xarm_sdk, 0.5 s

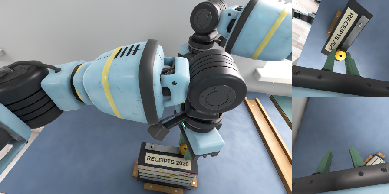R 616 -155 922, 0 2 -100, -81 -59 -1, 45. L 384 -100 897, 0 -1 -100, 99 17 0, 26. Base. Head 0 44. Camera 222 -1 1231, 72 0 -69, 0 -100 0
right.set_servo_cartesian([616.4, -154.7, 922.4, -179.2, 0.6, -53.8])
right.set_gripper_position(350)
left.set_servo_cartesian([383.7, -99.8, 897.4, -179.8, 0.8, 99.9])
left.set_gripper_position(198)
base.move(0.0, 0.0, 0.0)
head.move(-0.1, 44.0)

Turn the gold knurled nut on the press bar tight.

right.set_servo_cartesian([616.3, -154.0, 922.5, -179.2, 0.6, -53.8])
left.set_servo_cartesian([384.3, -96.6, 896.4, -180.3, 0.1, 39.4])
left.set_gripper_position(152)
base.move(-0.1, 0.0, 0.0)
